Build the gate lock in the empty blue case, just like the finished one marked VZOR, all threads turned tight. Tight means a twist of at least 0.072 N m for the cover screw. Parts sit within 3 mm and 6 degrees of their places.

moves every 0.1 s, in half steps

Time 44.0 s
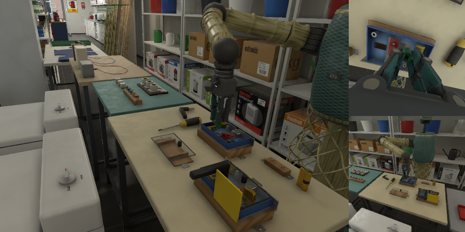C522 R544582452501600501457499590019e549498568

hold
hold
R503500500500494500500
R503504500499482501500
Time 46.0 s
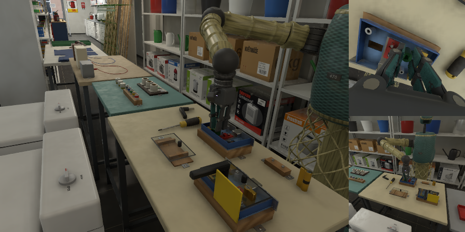C522 R544590452500600501445500584019e548503568

hold
R501500499
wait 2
R500500500
R500502500
R500504500
hold
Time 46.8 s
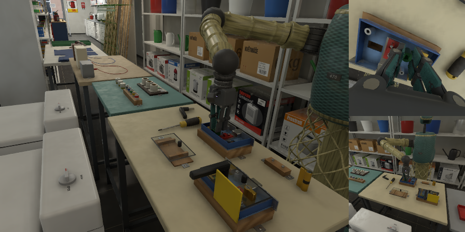C522 R544591452500600501445500584019e548503568

hold
R503500500
hold
R500500500
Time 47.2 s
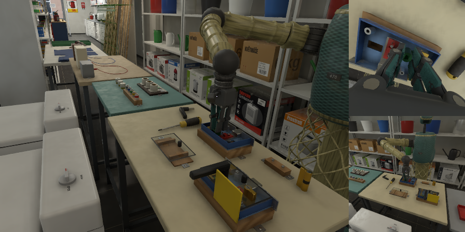C522 R544591452500600501445500584019e548503568

hold
R500500500500500500510
R500500500500500500508
hold
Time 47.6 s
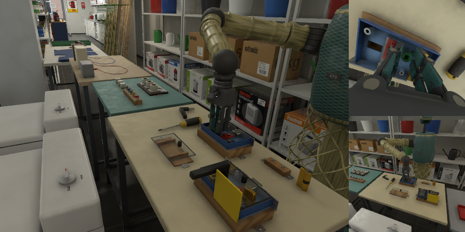C522 R544591452500600501445500584027e548503568

hold
R501500499
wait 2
R499482499
R490464496
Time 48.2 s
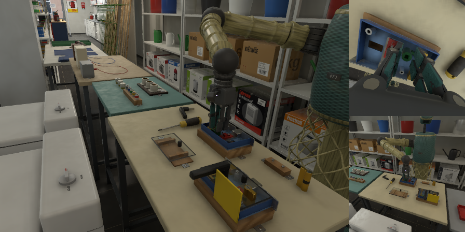C522 R543588451500600500445500584027e548503568

R456456479500504500500
R421462460500508500519
R394478447500510500500
R387492446499512501500e496522431
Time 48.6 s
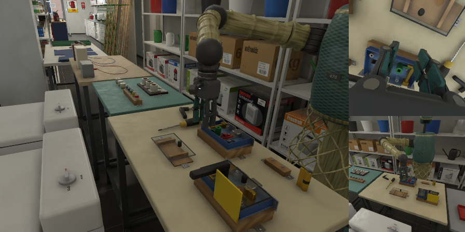C522 R526582443501600501450500587046e548501560

R393502449499512501500
R408510456500510503500
R438518469500506503500
R469522483
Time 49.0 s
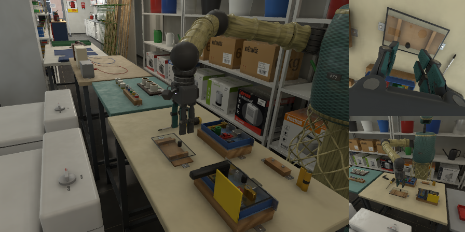C522 R509585434501600501456500590046e548506547

R489514494
R496504499
hold
hold
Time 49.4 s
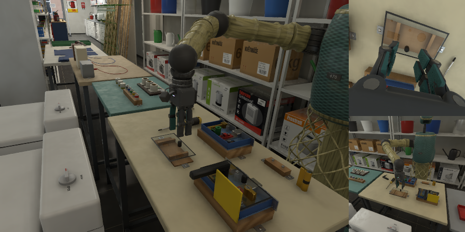C522 R508586434500600500456500590046e548507545

hold
hold
R501512501500502500477
R501526499
R501544499
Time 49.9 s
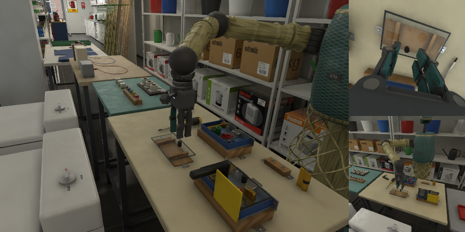C522 R508588434500600500457500590027e548509545

R500554500
R500548500
R500530500
R501512499
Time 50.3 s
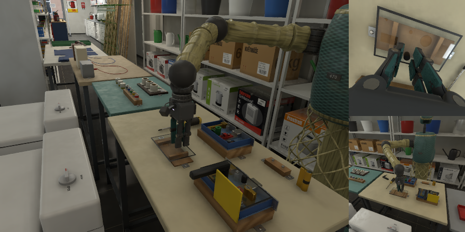C522 R508598434500600500457500590023e548513544

hold
hold
R500500500500500500477
hold
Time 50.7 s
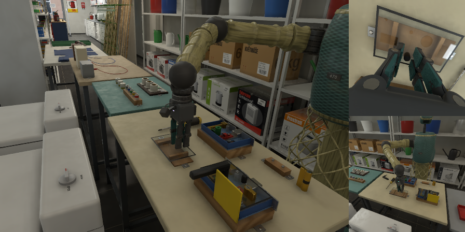C522 R508598434500600500457500590023e548513544

hold
hold
hold
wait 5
R503496500
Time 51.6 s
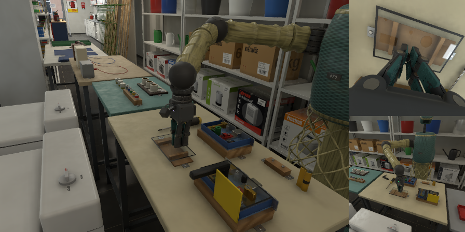C522 R508598434500600500457500590009e548513544

hold
hold
hold
R501482499
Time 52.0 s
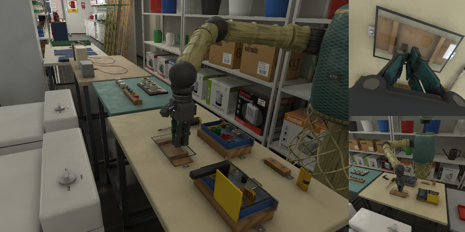C522 R508598434500600500457500590009e548513544

R508460503
R533434510
R561422519
R590436528
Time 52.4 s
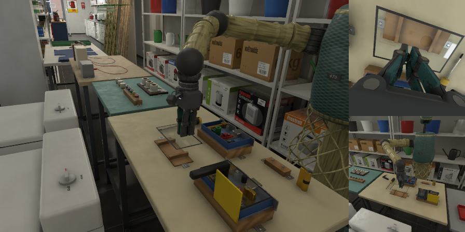C522 R515586436500600500457500590009e548505550

R614464536e501468558
R626488538
R626498538
R619504534
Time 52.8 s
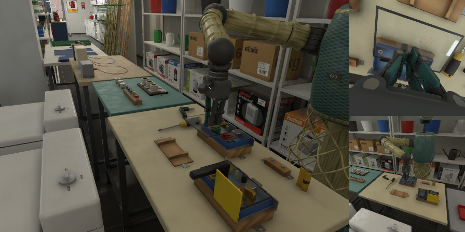C522 R540581444499600500457500590009e549499561

R603506530
R569514521e500504517
R538518513
R517514506
